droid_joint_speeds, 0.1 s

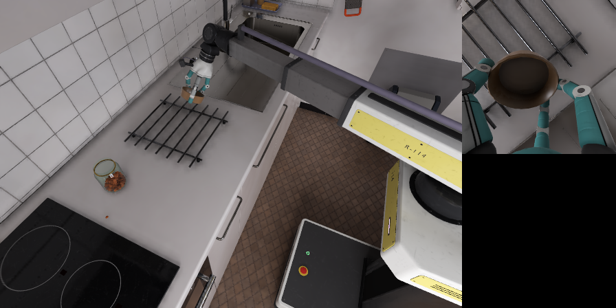R joints 21 183 219 27 -82 47, 908 -205 985, 28 37 -88, 39 -89 -25, 78, tips 0 -82 142, 18 23 149, -18 23 149. Torso joints 723. Camera 403 500 1641, 27 -56 -78, -91 -42 -1

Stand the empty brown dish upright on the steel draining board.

[0.13, -0.011, -0.013, -0.49, 0.11, -0.26, 0.56, 0.000, 0.000, 0.000, 0.000, 0.000, 0.000, 0.000, 0.000, 0.000, 0.000]
